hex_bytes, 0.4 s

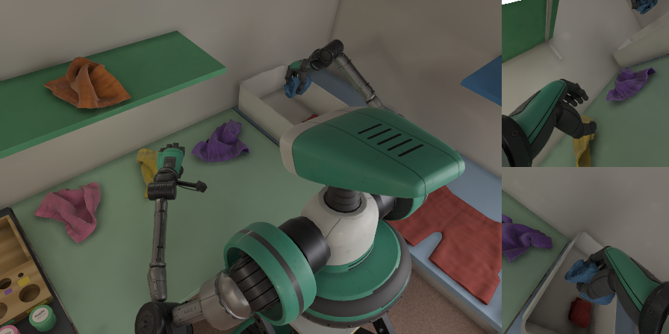R 230 781 1152, 0 100 -2, -66 1 75, 18, tips 15 30 125, 21 63 125, 4 64 125, -13 58 122, -28 60 109. L -151 888 838, 1 82 57, 1 57 -82, 49, tips 15 -15 124, 21 -79 125, 4 -80 125, -13 -80 122, -28 -82 109. Base. Camera 1015, 6 72 69, 100 -9 0

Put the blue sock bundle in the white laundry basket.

800800800800800800D1C8008008008008008008008008008008008008008008008008008008008008007CB800800800800800800800800800800800800800800800865769800
